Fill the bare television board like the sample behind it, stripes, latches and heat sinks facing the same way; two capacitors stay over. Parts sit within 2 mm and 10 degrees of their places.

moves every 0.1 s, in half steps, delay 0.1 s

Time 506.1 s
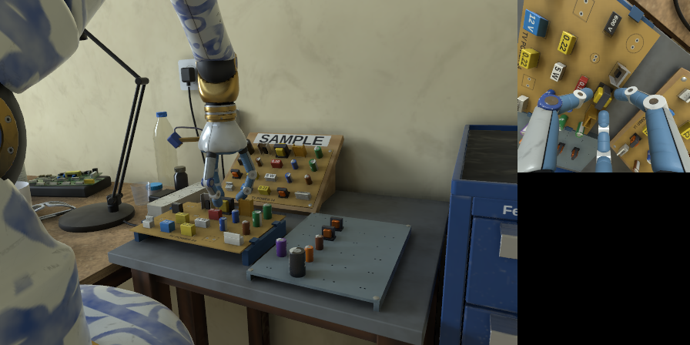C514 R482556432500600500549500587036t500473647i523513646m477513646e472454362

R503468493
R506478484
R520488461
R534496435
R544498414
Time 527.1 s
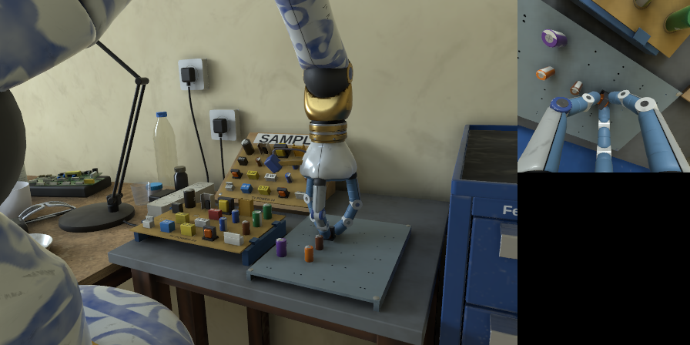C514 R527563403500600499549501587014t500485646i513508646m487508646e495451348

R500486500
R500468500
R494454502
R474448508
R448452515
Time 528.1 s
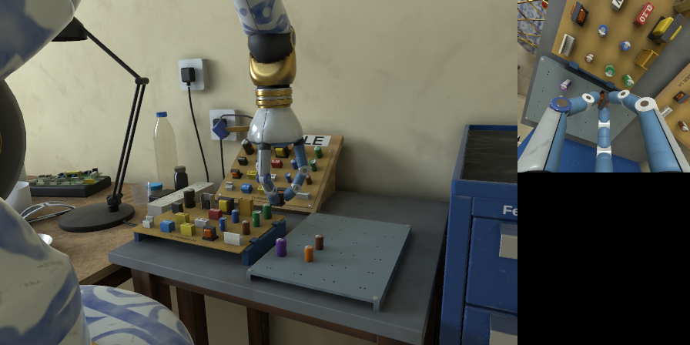C514 R504549410501600500549500587014t500485646i513508646m487508646e481442347

R384500536501500502500
R384500536e459504518
R386500535e460508519
R388504533
R394510532
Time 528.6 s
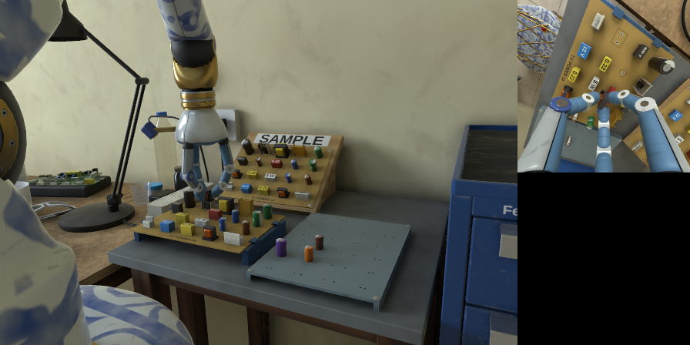C514 R472549420500600500549500587014t500485646i513508646m487508646e468442352

R420522524
R449532514
R476526507
R494516502
R502508499
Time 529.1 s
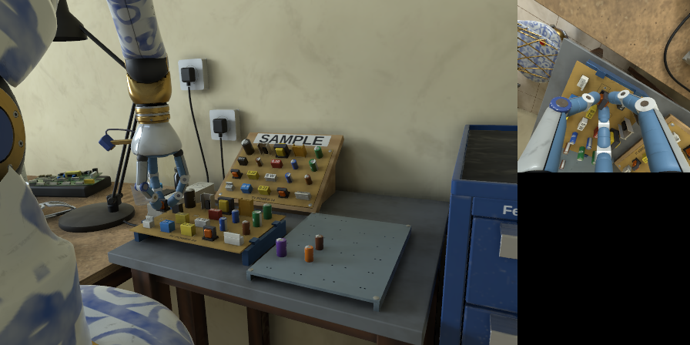C514 R453555426500600500549500587014t500485646i513508646m487508646e459448358

hold
hold
R500498500
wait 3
R500502500
R499506498
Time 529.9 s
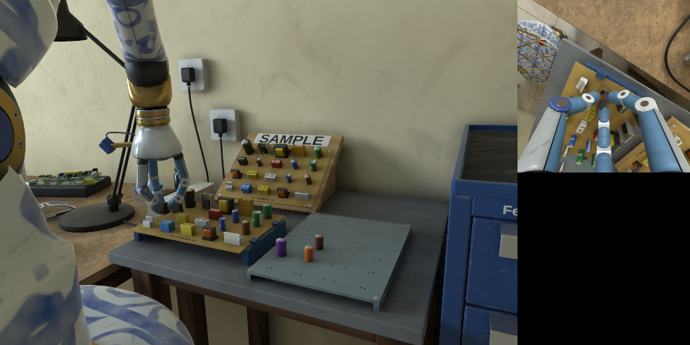C514 R453556426500600500549500587014t500485646i513508646m487508646e459448359

R499508498
R500508500
R500506500
R500506500
R502506499
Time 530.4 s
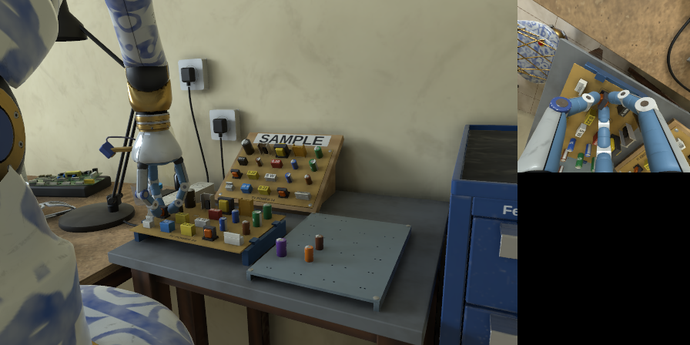C514 R453559426500600500549500587014t500485646i513508646m487508646e459449360

R500506500
R500504500
hold
hold
Rt500504499i496496498m505496498
Rt500499500i499500500m501500500
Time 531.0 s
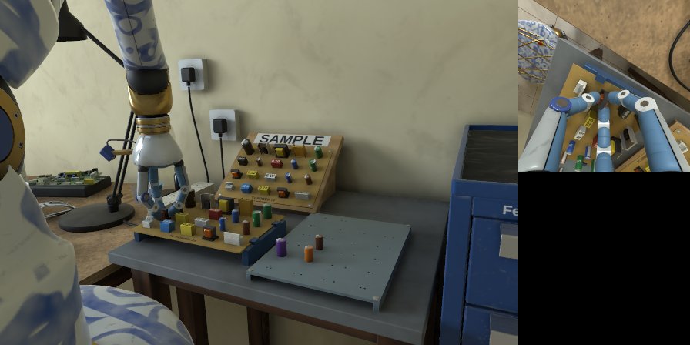C514 R453560426500600500549500587014t500485646i513508646m487508646e459449360

Ri501501500m499500500
R500500500500502500500t500499500i501501500m499501500
Rt500498500i502501500m498501500
Rt500497500i502501500m497501500
Ri502501500
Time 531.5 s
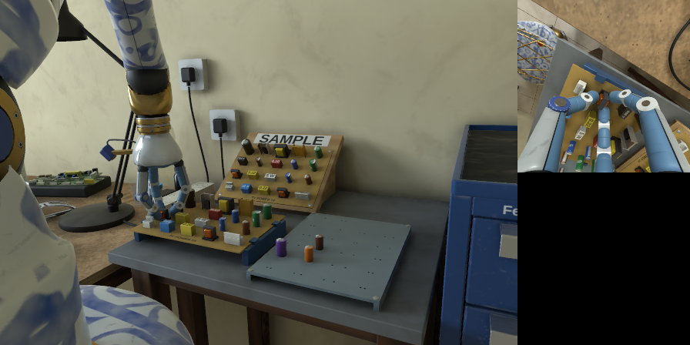C514 R453560426500600500550500587019t500483647i515510646m485509647e459449360

Rt500498500m498501500
Ri502500500
Rt500499500
R500496500t500499500i501500500
R500490500
R500480500
R502468499
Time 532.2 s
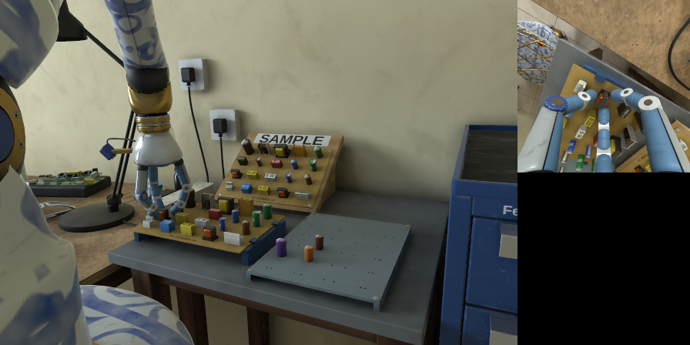C514 R453559426500600500550500587024t500479647i518510646m482510647e459449360

R503466498500498500500
R508472494500496500500
R527482487500488500500
R556492475500476500500
R578498463500466500500
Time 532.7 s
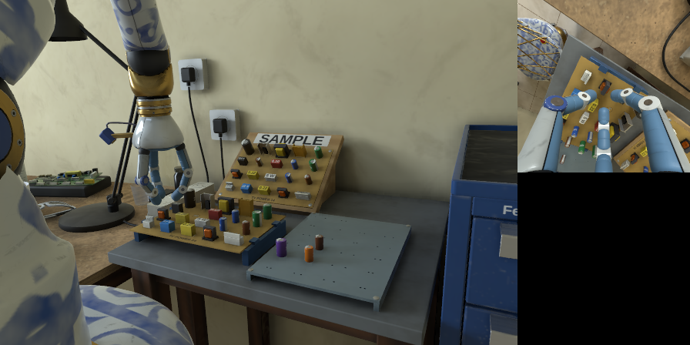C514 R455552424500600501546499589025t500479647i518510646m482510647e461445356

R593500455499460498500
R597500455499458498500
R601500453498456501500
R601500453498456501500
R601500453499456498500
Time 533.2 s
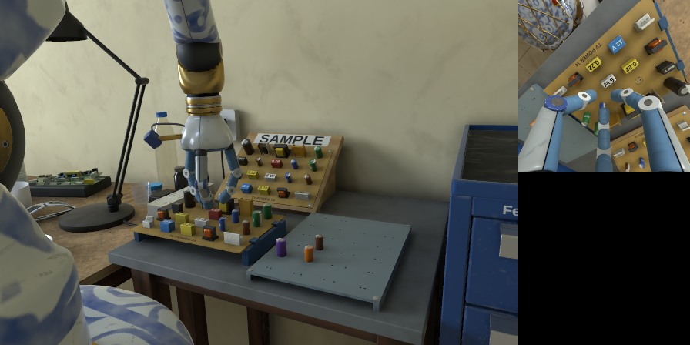C514 R480551412500600500510500600025t500479647i518510646m482510647e475440347

R601498453499456498500
R601500453499456498500
R599504454499456498500
R596508456499458498500
R581516463500466500500
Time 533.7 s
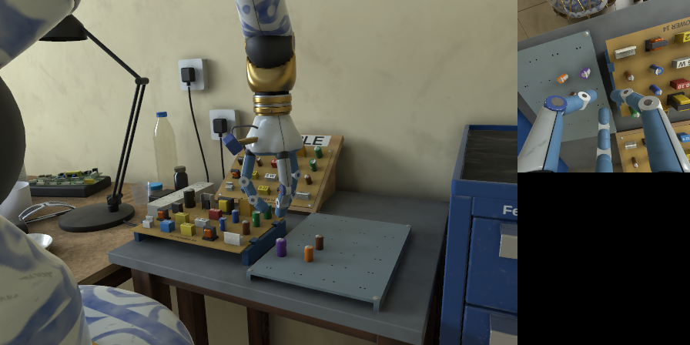C514 R508552399500600500468500595025t500479647i518510646m482510647e489439338

R557526474500476500500
R532530486499486498500
R513522494499494498500
R502512499
hold
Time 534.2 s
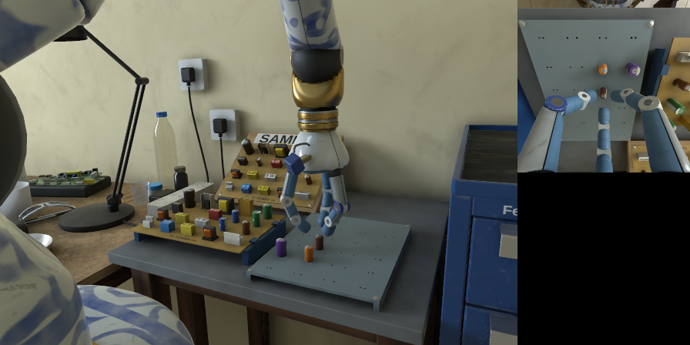C514 R522558393500600499449501586025t500479647i518510646m482510647e497443336

hold
hold
hold
hold
R501510497t500505500i496498500m504497500
R501520497
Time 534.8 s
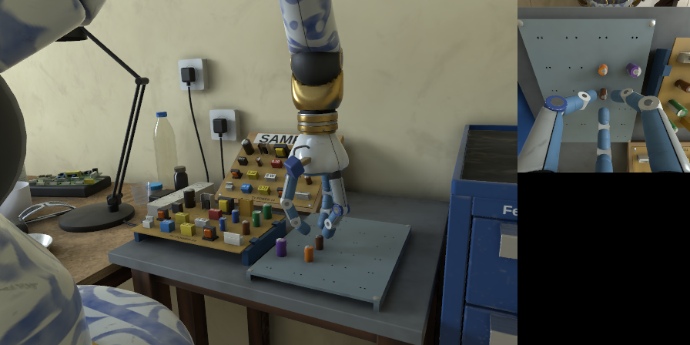C514 R522559393500600499449501586024t500479647i518510646m482510647e497443336

R500520500t500505500i496498500m504497500
R500516500t500505500i496498500m505498500
Rt500505500i496498500m505498500
Rt500505500i496498500m505498500
Rt500501500i499499500m501499500
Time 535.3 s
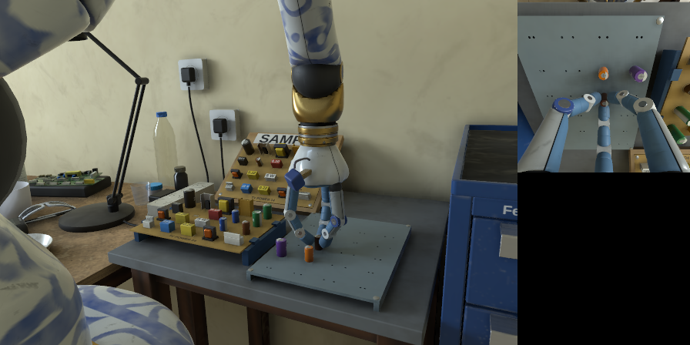C514 R522563393500600499449501586010t500487647i512507647m489507647e499445338

Rt500503498i495497497m505497497
Rt500507496i491495495m509494494
Rt500509495i489494493m512493493
hold
Ri490494494
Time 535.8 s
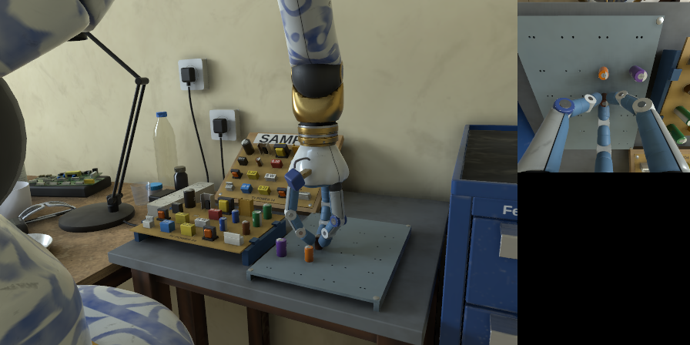C514 R522563393500600499449501586008t500488646i511506646m490506646e499445338

hold
hold
R500494500
R500484500
R498468501500502500500
R495454503498510501500
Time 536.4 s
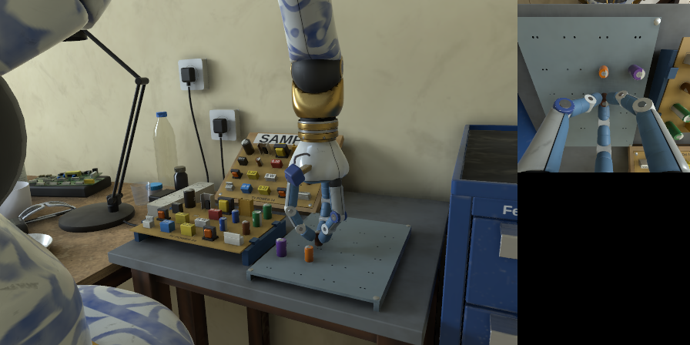C514 R522560393500600499449501586008t500489646i511506646m490506646e498444337

R483450511498528501500
R469454518500548500500
R457468526500566500500
R453482531500576500500
R453492534500580500500
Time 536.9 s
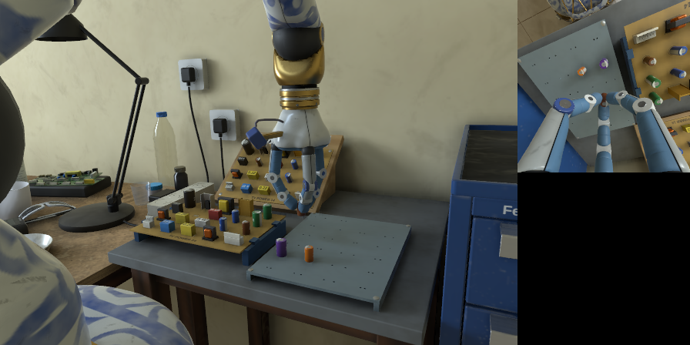C514 R514549397500600499490501599008t500489646i511506646m490506646e490439337

R452498532500580500500
R451500530500580500500
R451500530500582500500
R452500532502582499500
R452500532502580499500e467506522
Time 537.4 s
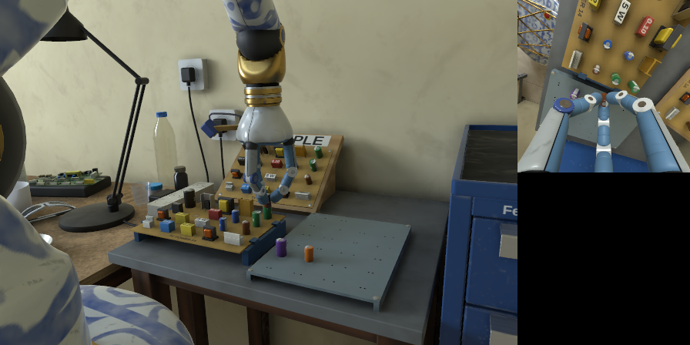C514 R501548406500600499563500578008t500489646i511506646m490506646e479439344

R452500532500580500500e467508522
R453500531500580500500e462508523
R452500532502580499500e461508521
R451500530502582499500
R451498530502582499500
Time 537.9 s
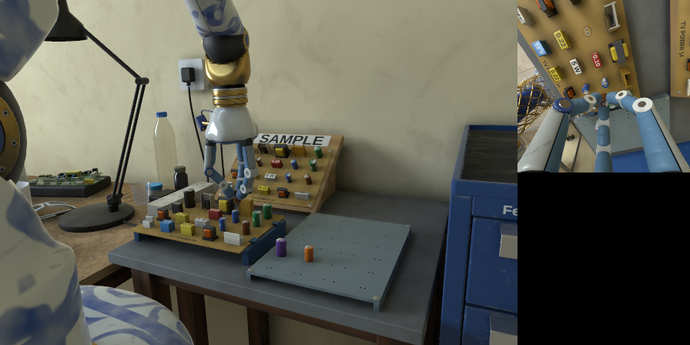C514 R487549416501600500599499512008t500489646i511506646m490506646e469441350

R451498530500580500500
R452500532501580502500
R453502531503580501500
R455504530502578499500
R457510529500574500500
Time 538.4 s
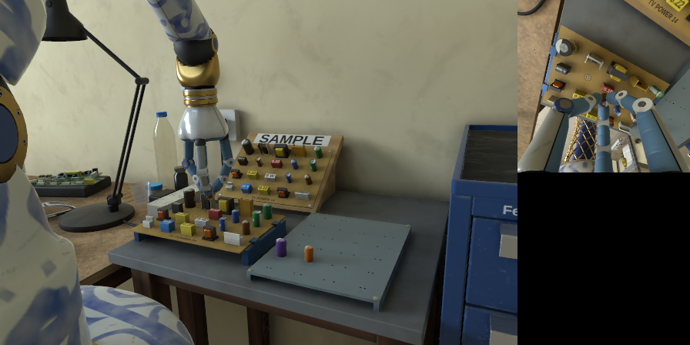C514 R474548424501600500580499440008t500489646i511506646m490506646e457445356

R467522522500556500500
R480532513502536499500
R492528506503518501500
R496516501501506502500
R499508498500502500500
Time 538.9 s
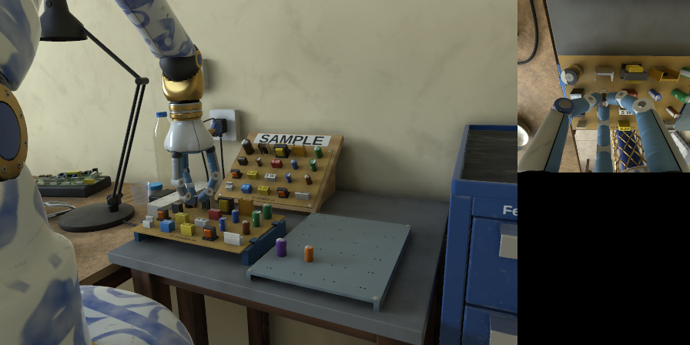C514 R468555429501600501551500414008t500489646i511506646m490506646e450450361

R500502500
hold
hold
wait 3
R500502500
R498506501
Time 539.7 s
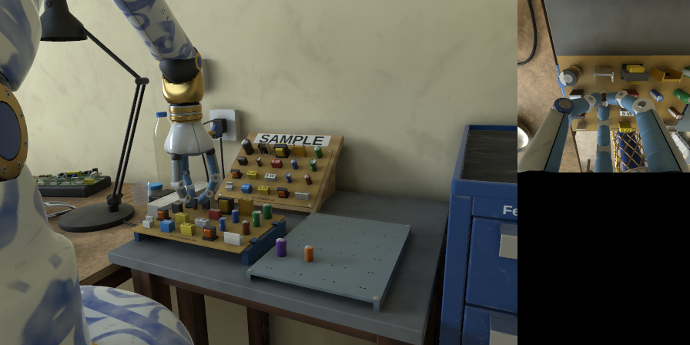C514 R468555429501600501551500414008t500489646i511506646m490506646e450451361

R498508501
R498508501
R500506500
R500506500
R501506497
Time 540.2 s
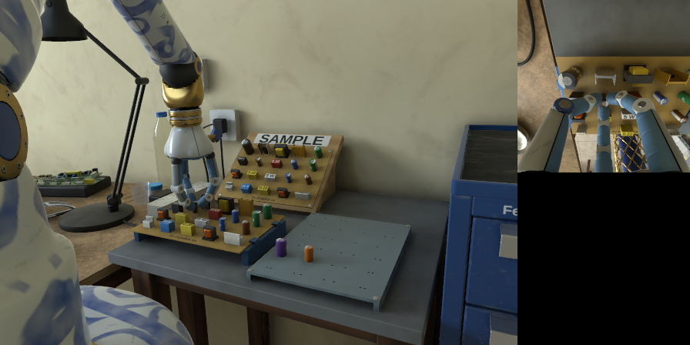C514 R467557429501600501551500414008t500489646i511506646m490506646e450452362

R501506497
R500500500
hold
hold
hold
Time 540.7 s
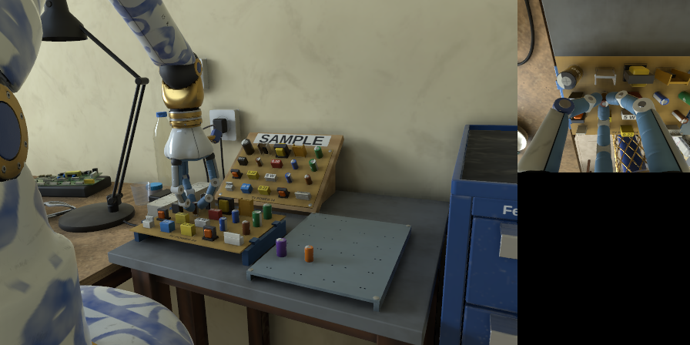C514 R467558429501600501551500414007t500489646i511506646m490506646e450452362

hold
hold
R500496500
R500492500
R500492500
hold
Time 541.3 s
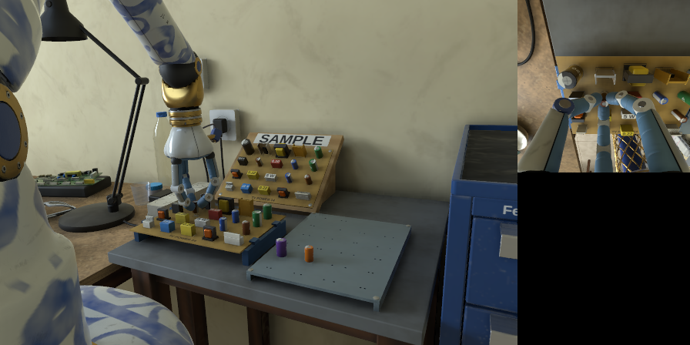C514 R467557429501600501551500414007t500489646i511506646m490506646e450452362

R502498499
hold
R500498500
hold
hold
hold
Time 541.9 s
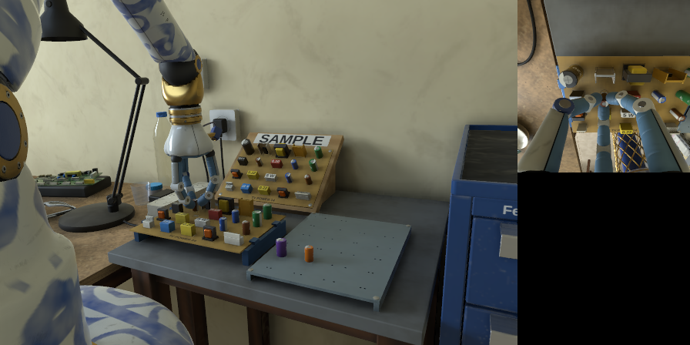C514 R467556429501600501551500414007t500489646i511506646m490506646e450451361

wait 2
R499502498
R497502499
R498504501
R500504500
R500506500500502500500
R500506500i491495495m511494493
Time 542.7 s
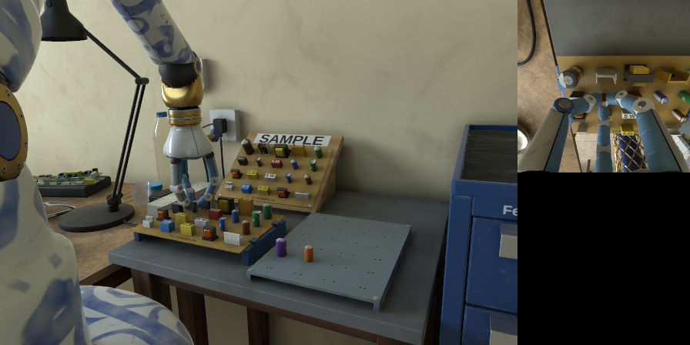C514 R467557429501600501551500414007t500489646i511506646m490506646e450452362

R500506500
R502506499
R500500500
hold
R500500500
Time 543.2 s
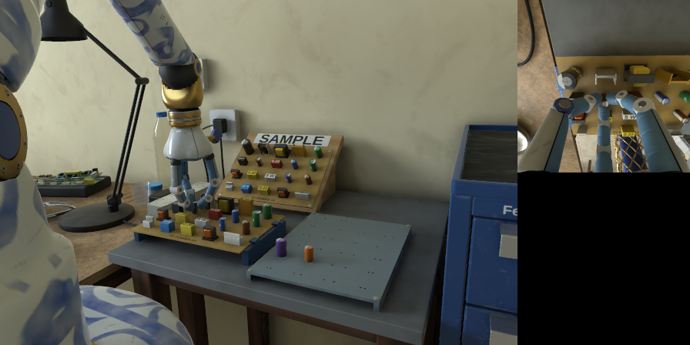C514 R467558429501600501550500413007t500489646i511506646m490506646e450452362

hold
hold
hold
R502496499
R502494499
R500494500
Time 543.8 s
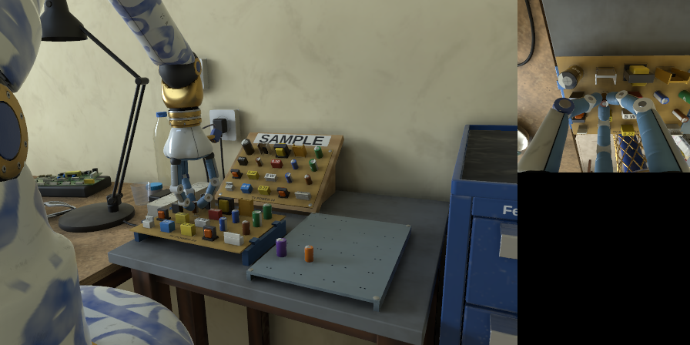C514 R467557429501600501550500413007t500489646i511506646m490506646e450452362

R500496500
hold
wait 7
R503502498500502500500
R503504498500504500500
R502504499
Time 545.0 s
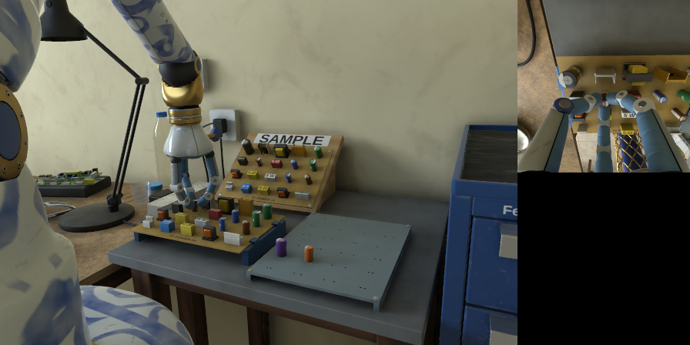C514 R467557429501600500549500413007t500489646i511506646m490506646e450452362

R500504500
R500504500
R500506500i490495495m510493494
R500506500
R500504500
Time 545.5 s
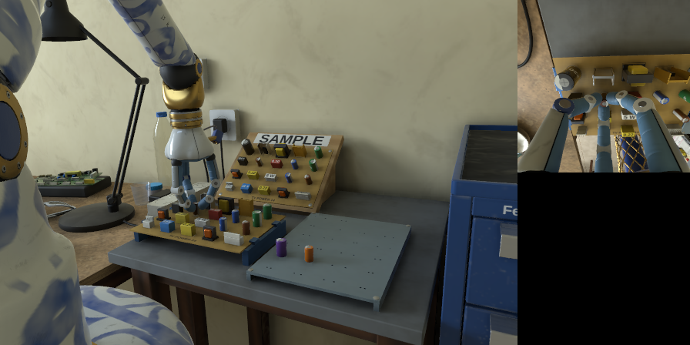C514 R468558429501600500548500412007t500489646i511506646m490506646e450452362

R500502500
hold
hold
Rt500506497i492496496m508495496
Rt500502499i497499499m503498499
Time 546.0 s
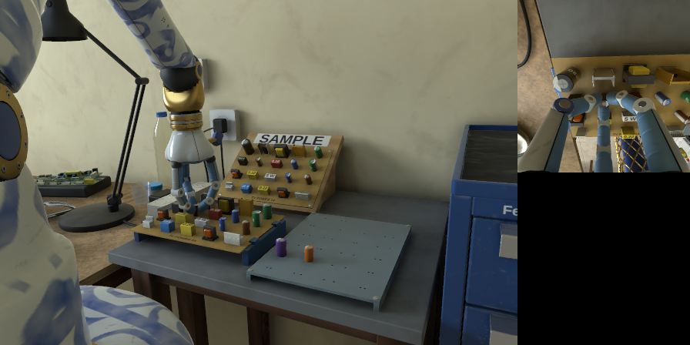C514 R468559429501600500548500412008t500489646i511507646m490506646e450453362

Rt500499500i501500500m499500500
Rt500499500i501501500m499500500
Rt500498500i502501500m499501500
Rt500498500i502501500m498501500
Rt500497500i503501500m497502499
Rt500497500i502501500
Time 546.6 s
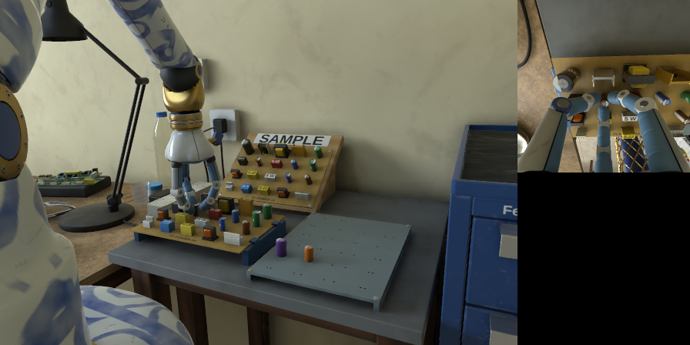C514 R467559429501600500548500412013t500486646i514508646m488507647e450452362

Rt500497500m498501500
hold
Rm499501500
R502494499m499501500
R502488499
R500472500
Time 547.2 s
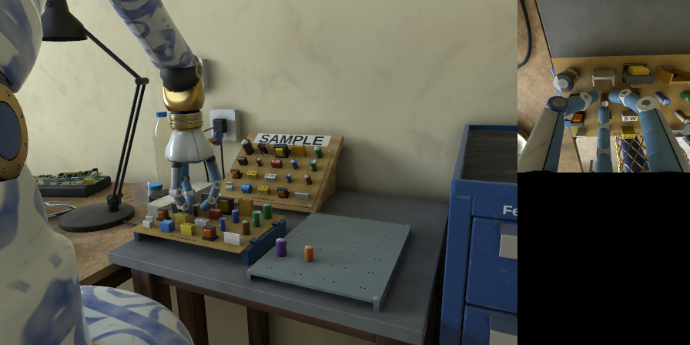C514 R468558429501600500548500412019t500482646i515509646m485509646e450452362

R499454498
R496434491
R490422481
R480416466
R475418454499500498500
